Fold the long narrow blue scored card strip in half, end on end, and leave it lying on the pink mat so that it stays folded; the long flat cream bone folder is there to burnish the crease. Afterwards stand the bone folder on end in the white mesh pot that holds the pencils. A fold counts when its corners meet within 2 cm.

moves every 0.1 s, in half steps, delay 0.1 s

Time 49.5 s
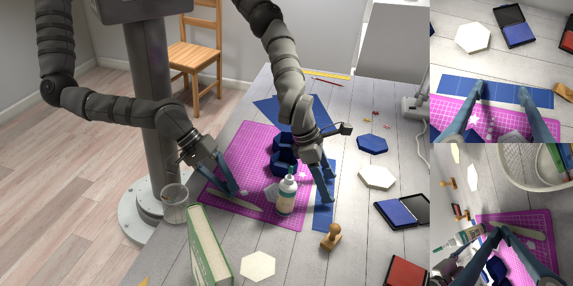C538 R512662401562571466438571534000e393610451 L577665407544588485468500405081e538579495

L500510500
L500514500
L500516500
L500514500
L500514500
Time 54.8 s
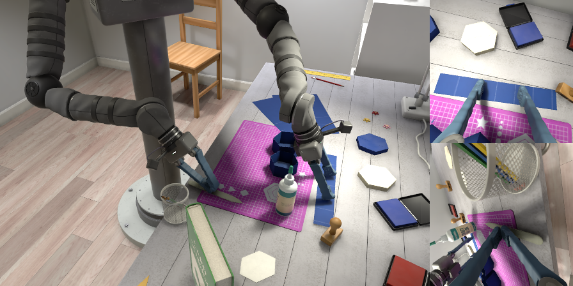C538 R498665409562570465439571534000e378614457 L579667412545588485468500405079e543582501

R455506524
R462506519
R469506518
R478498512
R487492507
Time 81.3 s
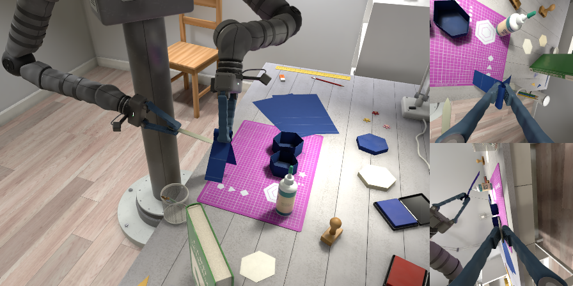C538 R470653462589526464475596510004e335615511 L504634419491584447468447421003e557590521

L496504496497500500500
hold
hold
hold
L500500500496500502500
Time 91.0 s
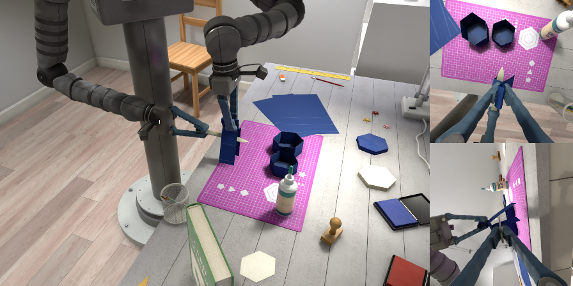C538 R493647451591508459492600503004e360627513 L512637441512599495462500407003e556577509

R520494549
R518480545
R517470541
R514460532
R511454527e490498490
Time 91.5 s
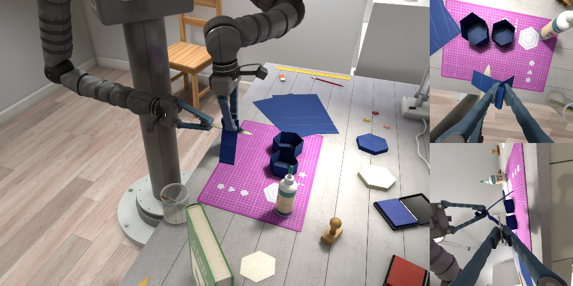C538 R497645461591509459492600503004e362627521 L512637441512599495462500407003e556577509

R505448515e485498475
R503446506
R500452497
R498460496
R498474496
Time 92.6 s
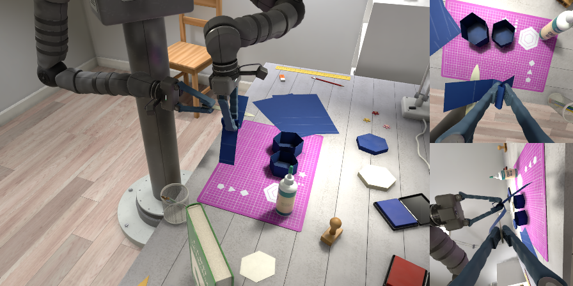C538 R498633463591508459492600503004e359627513 L512637441512599495462500407003e556577509

R480508506
R466528518
R446550531
R426568540
R410578536
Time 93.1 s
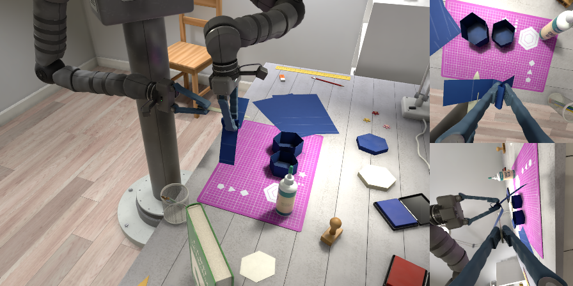C538 R493636465591508459492600503004e355625519 L512637441512599495462500407003e556577509

R403580529
R404578514
R414572501
R438558490e492486531 L503500506504500498500
R460544484 L506498514510500496500
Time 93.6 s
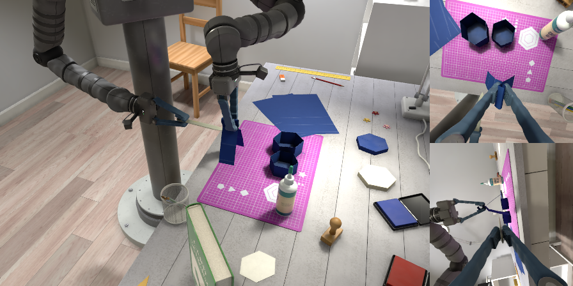C538 R475651470591508459492600503004e348618536 L512637441511599495462500407003e556577509

L512496528521500492500
R491512492 L518494542529500489500
L524490553536500485500
L527490562542500482500
L528490563545500482500e488426455
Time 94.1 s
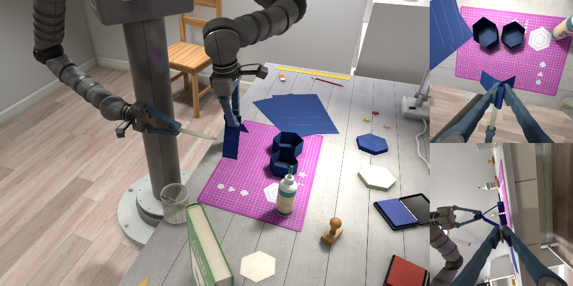C538 R470657468591508459492600503004e348618538 L514637447517598509463515408003e556572506

R500500500 L528494563548500482500e480420451
L528498560548500482500e470424447
L524502556548500482500e458434446
L524506553546500481500e448446445
L522508549546500481500e441456446
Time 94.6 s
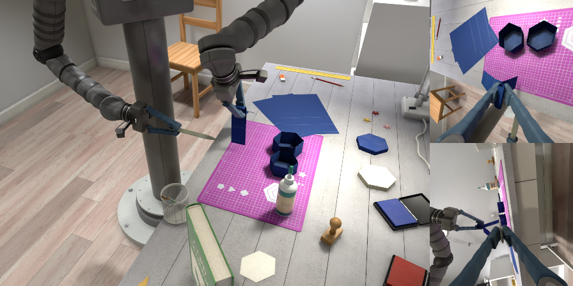C538 R470657467591508459492600503004e348618538 L519636460529588539466547419003e552558497

L521508545543500481500e435466449
L519506541541498483500e435476455
L514504532532498486500e445482465
L510502521522498491500e460488475
L505502513
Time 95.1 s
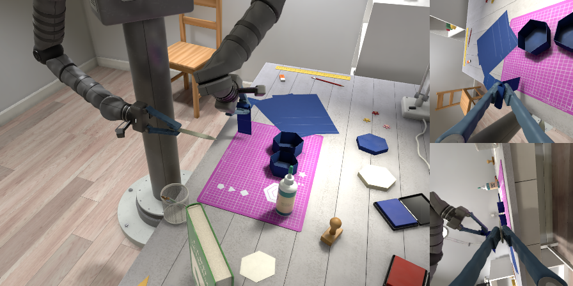C538 R470657467591508459492600503004e348618538 L523638469539567563474574438003e538551486

L503500506506500497500
hold
hold
hold
L498510493
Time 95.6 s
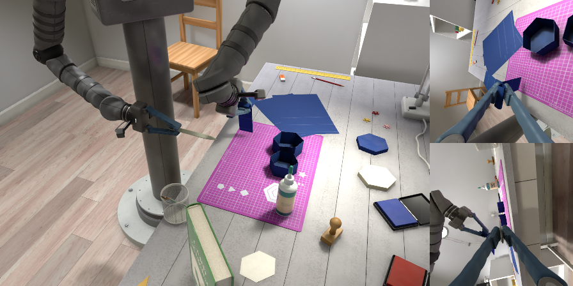C538 R470657467591508459492600503004e348618538 L524638470540564566476577440003e537550485

L493520485
L487532471497500500500
L483538459494500503500
L479540450490502504500
L477538443486502506500
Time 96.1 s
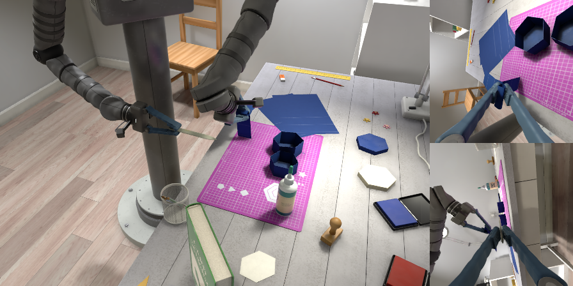C538 R470657467591508459492600503004e348618538 L522643465539565565476576439003e533554484

L476538444482502508500
L479538447479500508500
L482538455476500508500
L485538464475500509500
L488536469475500509500
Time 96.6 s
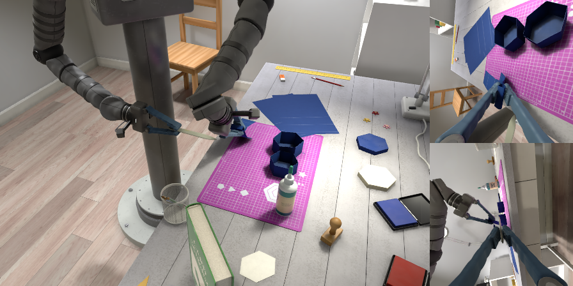C538 R470657467591508459492600503004e348618538 L518650455536574556472566431003e528561483

L491532475476500510500
L494530480478500509500
L494526486476500510500
L494524489476500510500
L496522490476500510500
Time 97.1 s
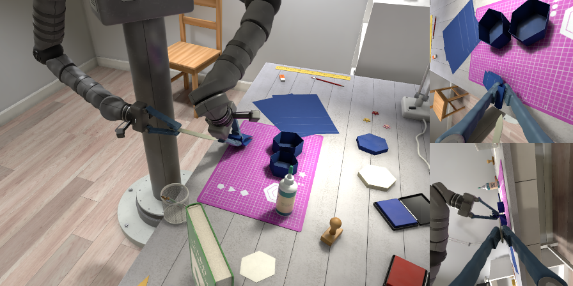C538 R470657467591508459492600503004e348618538 L516657451531585543468552421003e533563486

L497520492478500509500e545512529
L497520492478500509500
L497520492478500509500
L497520492478500509500
L497518494478500509500
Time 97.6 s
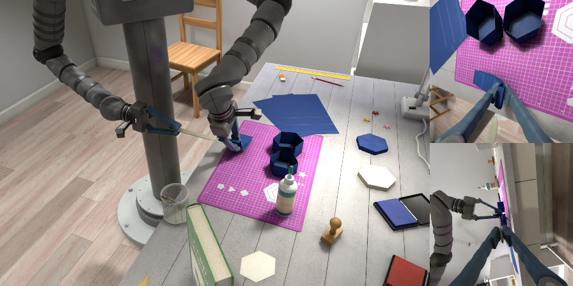C538 R470657467591508459492600503004e348618538 L515661449525593528465536413003e543566492

L497514494478500509500
L498512496480500509500
L500512497480500509500
L499512499482500508500
L499510499482500508500
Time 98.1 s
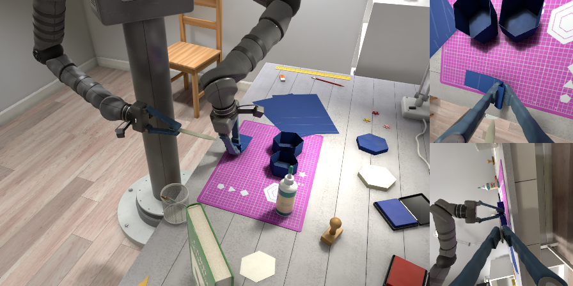C538 R470657467591508459492600503004e348618538 L515664448519597515463521409003e550567498

L499510499482500508500
L500510497480500509500
L501510499480500509500
L499510499482500508500
L499508499483500506500
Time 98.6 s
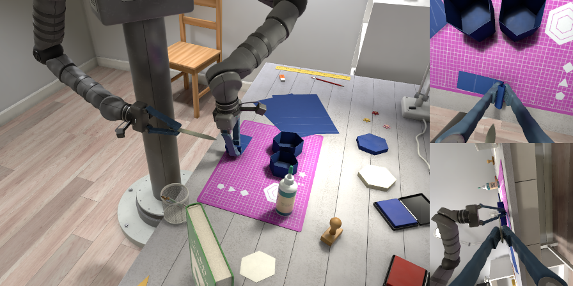C538 R470657467591508459492600503004e348618538 L515666448514599502462507408003e556569505

L499506499486500506500
hold
hold
hold
hold
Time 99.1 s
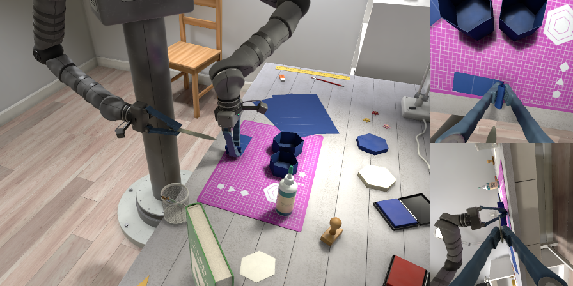C538 R470657467591508459492600503004e348618538 L515667447511599496462500407003e559570508

L499504499496500502500
L499508499492500503500
L499510499489500506500
L501508499486500509510
L498504496488500510500
L497504492488500510518
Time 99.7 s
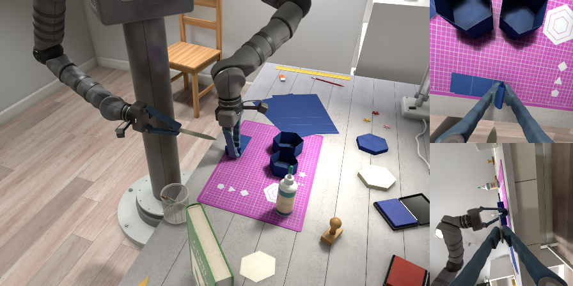C538 R470657468591508459492600503004e348618538 L514667447508599490462493408004e562572512

L496502490489500509500
L497502492489500509510
L494502489489502509500
L496502490489502509510
L495502487489500509500
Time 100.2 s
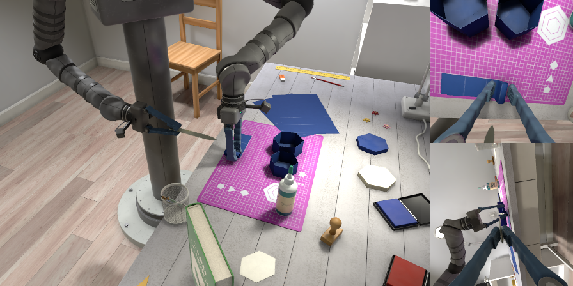C538 R470657468591508459492600503004e348618538 L513666445502598482463484409034e564573516

L496502490490500507510
L495502487489500509500
L496502490489502509509
L494500489489500509500
L496502490489502509510
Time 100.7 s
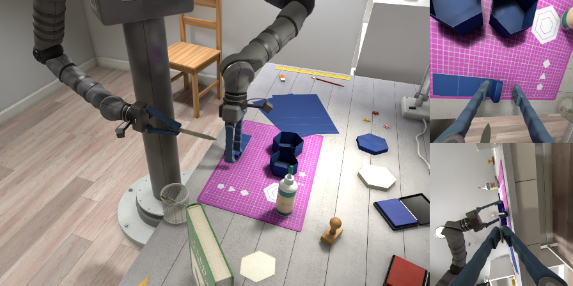C538 R470657468591508459492600503004e348618538 L513665442496597476463476410056e566574519

L495500487487500507500
L496502490487500507510
L495500487486500509500
L496500490489502509508
L494500489488502510500
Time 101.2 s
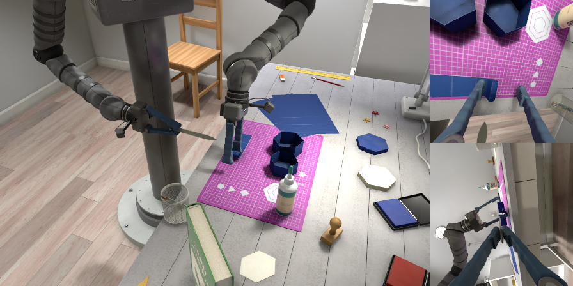C538 R470657468591508459492600503004e348618538 L512663440491595469464468412080e567575522

L496500490489502509506
L496500490486502509500
L497500494487500507500
L497502494489500506500
L498504496493500504500
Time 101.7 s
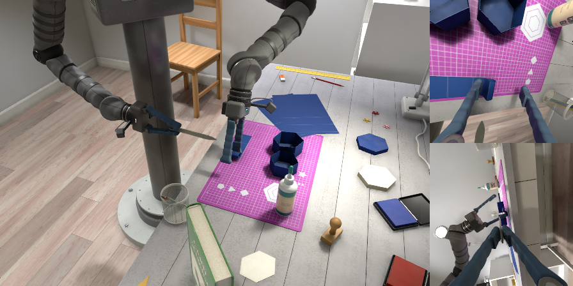C538 R470657468591508459492600503004e348618538 L511662439486592463465460415088e569576526

hold
hold
hold
R507504490
R514508477499500499500
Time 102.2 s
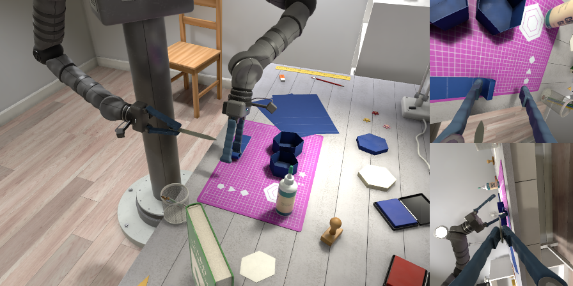C538 R470657467591508459492600503004e348618538 L511662438485591462466459416088e569576526

R529512461
R543514449498500496500
R558512451
R568508457
R573504464
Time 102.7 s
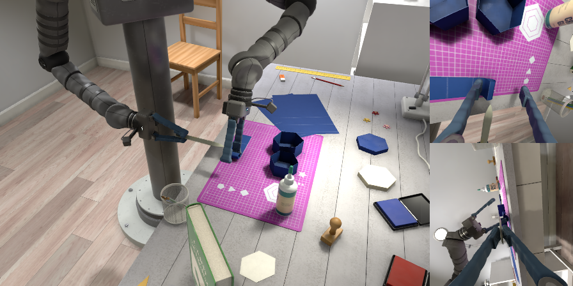C538 R479659459591506459495600502004e357624530 L511662438485591462466459416088e569576526

R573504470
R559506473502500504500
R543512481502500507500
R524518484504500510500
R511520491506500511500
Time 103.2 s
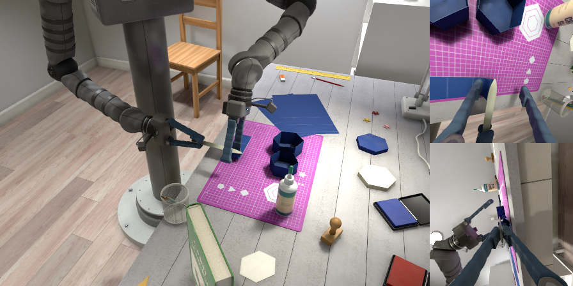C538 R490661454591509459492600503004e364627522 L511662438485591462466459416088e569576526

R503518491506500514500
R500516494506500514500
R497514492507500515500
R496514493507498515500
R496514493507498515500
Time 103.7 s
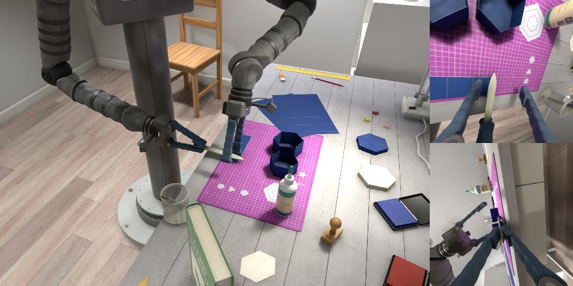C538 R491664452590517459484598507004e361627516 L511662438485591462466459416088e569576526

R497516494506500517500
R497516494506500517500
R497516494507500515500e481490435
R497514494506500514500e484490441
R497514497506500511500e489492451
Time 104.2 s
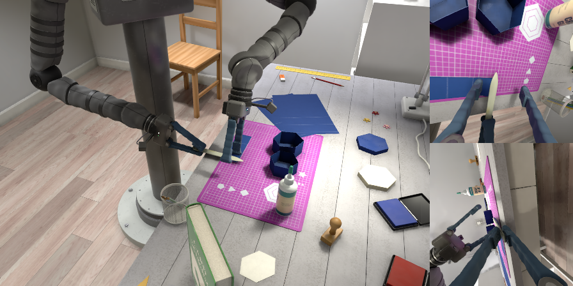C538 R490666451587529461474596512004e356626502 L511662438485591462466459416088e569576526

Re494494466
R499506499
hold
hold
hold
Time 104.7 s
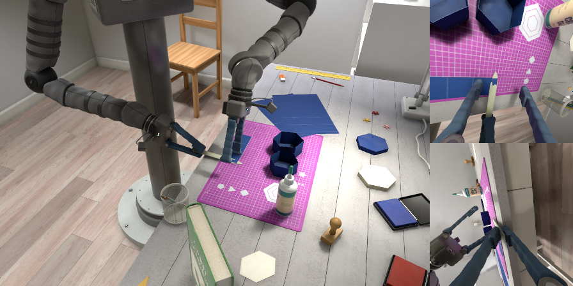C538 R489667451587531461471595513004e355625498 L511662438485591462466459416088e569576526

R501500499499500499500
R501498499497500494500
R501492499494500486500
R501488496490500479500
R500488497490500476500
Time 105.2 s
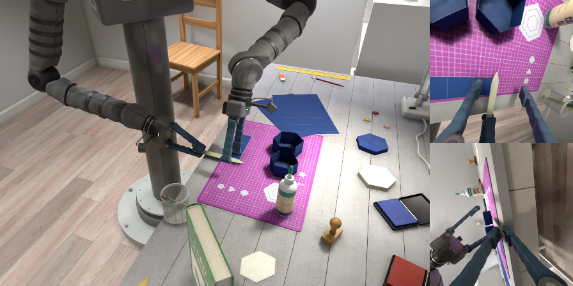C538 R490666450588525460477597510004e357626505 L511662438485591462466459416088e569576526

R497490497490500479500
R496496496494500489500
R496502496500500500500
R498504496504500510500
R498508496509500517500
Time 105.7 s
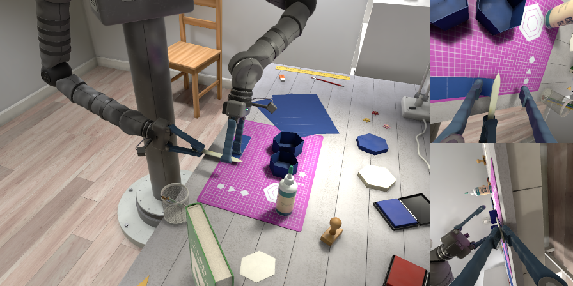C538 R489665450590518460484598507004e361627513 L511662438485591462466459416088e569576526

R498508496509500517500
R497510497507500515500
R497510497506500514500
R497510500505500513500
R499510499504500510500
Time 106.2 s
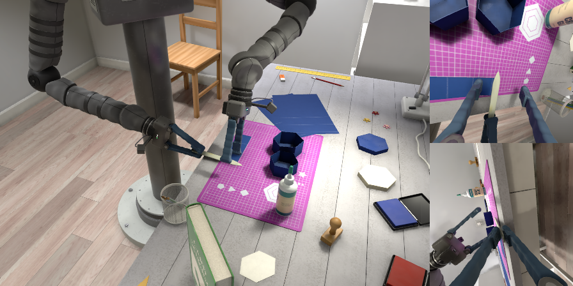C538 R489666449588527460475596511004e356626502 L511662438485591462466459416088e569576526

R497510500504500510500
hold
hold
hold
hold
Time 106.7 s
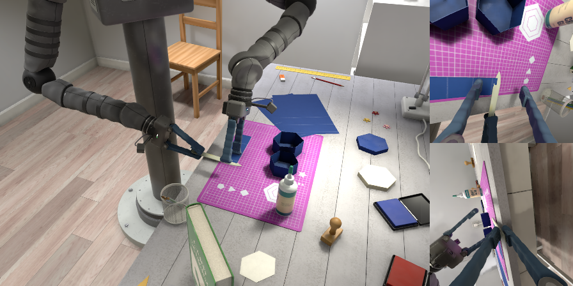C538 R489668449586532461471595513004e355624497 L511662438485591462466459416088e569576526

hold
R500502503
R497502503502500504500
R490502507
R483502509e481490491
R478502512
R475502512
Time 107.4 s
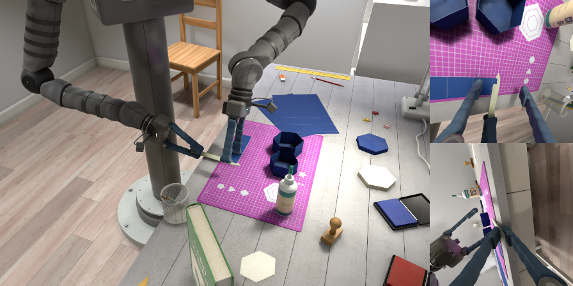C538 R487667450586533461470594513004e354624496 L511662438485591462466459416088e569576526

R472502512
R472504512
R472504512
R472504512
R471502513
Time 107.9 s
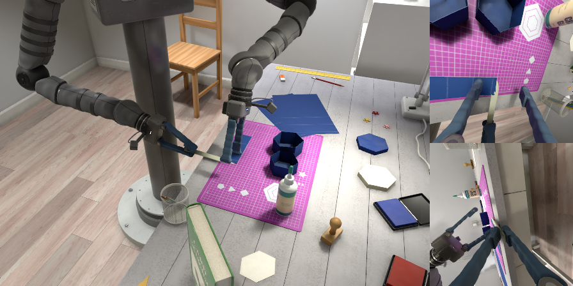C538 R482668452586533461470594513004e348622500 L511662438484591462466459416088e569576526

R471498513500498500500
R471490513498498496500
R468478514497498492500
R462460508494500489500
R458444507493500485500
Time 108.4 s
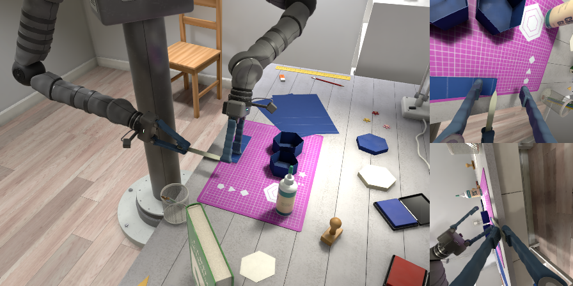C538 R476666455587530461472595512004e343620507 L511662438484591462466459416088e569576526

R460444504493500485500
R469452504493500487500
R480468500
hold
hold
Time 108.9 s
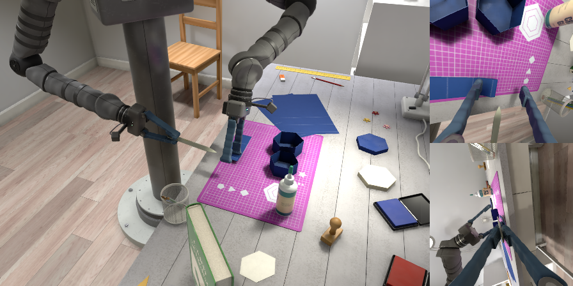C538 R469657456589522461480598509004e339617514 L511662438484591462466459416088e569576526

hold
hold
L500502500
L500498500
L500492500
L499484499
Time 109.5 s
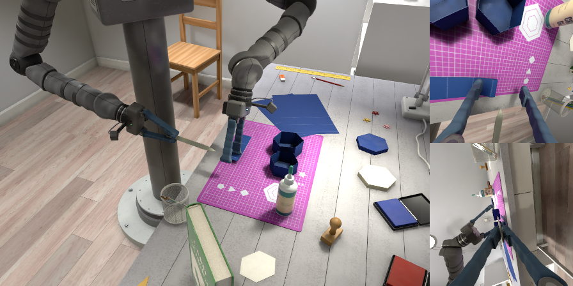C538 R469656456589521460480598508004e338617515 L511662438484591461466458416088e569576527

L499476499
L500472500
L500472500
L500470500
L500472500
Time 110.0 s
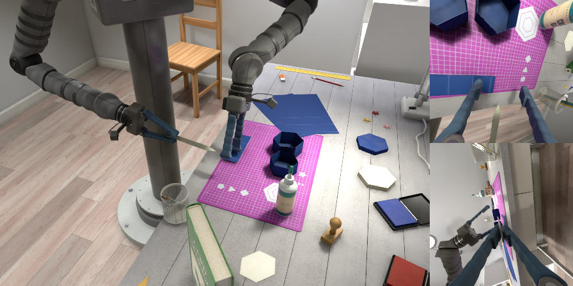C538 R469656456589521460480598508004e338617515 L511657438484591461466458416088e570574527

L501474499
hold
hold
hold
L500498500
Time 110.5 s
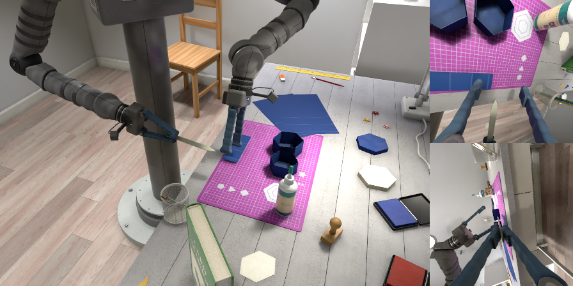C538 R469656456589521460480598508004e338617515 L511653438484591461466458416088e571572527

hold
hold
R498494490501500501500 L502488504
R498482476503500506500 L504472510e511478505
R493464449506498511500 L509444520e522462515
R488446425507498515500 L512422531e529448522
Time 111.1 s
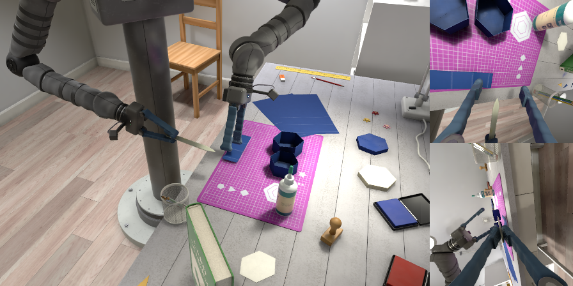C538 R469654453589524461478597510004e336615507 L511649440484591461466458416088e573569528

R482434406509496522500 L514406544503500500500
R479426394512496528500 L515400553506500500500
R478424387513494532500e481372291 L517402563508500497500
R476422386515494536500e494372326 L517406572513500495500
R480424393518494539500e508382358 L516412579514500494500
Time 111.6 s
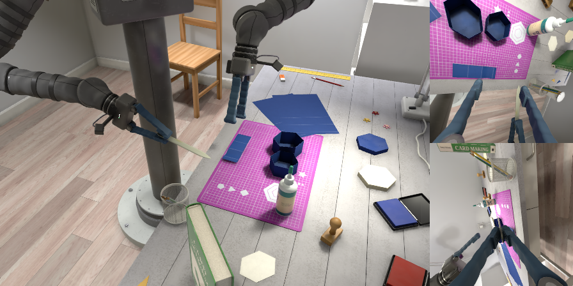C538 R466639432584542466461591516004e330595465 L514630450486592464466461415088e579557535

R486426401519494541500e522388375 L516418582515502495500
R492430412521492542500e536398387 L516424584517502494500
R495434421522492543500 L518426586517500494500
R498438432524492545500 L514438572514500494500
R503442442522492546500 L510452556511500497500
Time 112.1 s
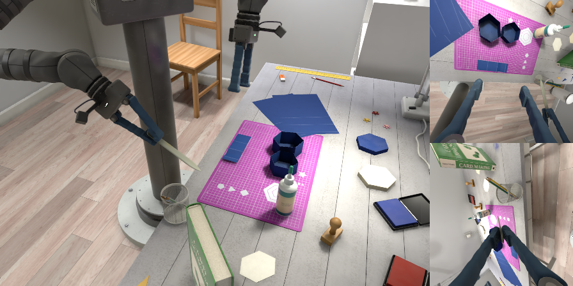C538 R463627414570566475438575524004e334578446 L517616465489595472464470412088e583546542

R504446449522490546500 L505472535
R506448450522490546500 L505486518
R505450452522492546500
R505450452521492548500
R505450452521492548500 L500500500501500499500
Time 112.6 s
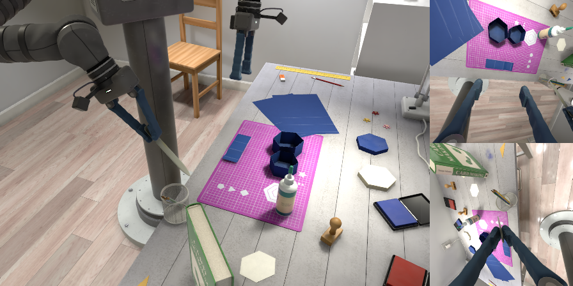C538 R464616402544589492415544529004e355565428 L519611471490596475464474411088e584541546

R505450452521492548500
R503450450519492546500
R503452450519492546500
R506466453518492542500
R509482456515494539500
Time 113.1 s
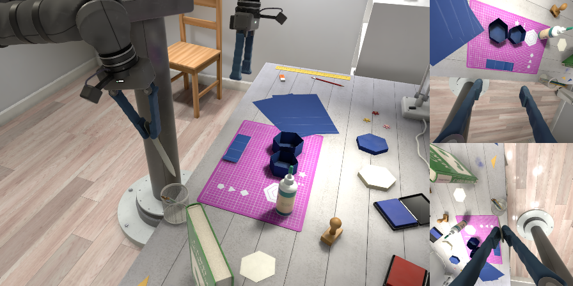C538 R465607392514599507405511528004e379551419 L519611471491597476464474411088e584541545

R512504459514494535500
R515520461512496531500
R515528467509496525500
R514528474506498520500
R510522484
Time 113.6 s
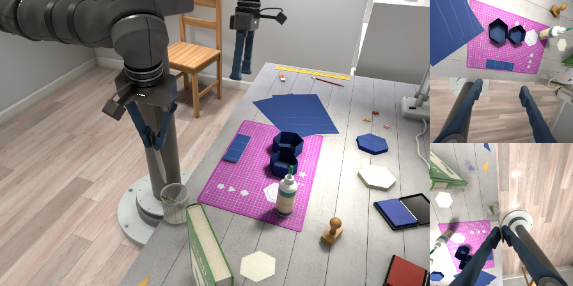C538 R468610385493598517404489525004e402547419 L519611471491597476464474410088e584541545

hold
R501506496500500503500
hold
hold
R500500500
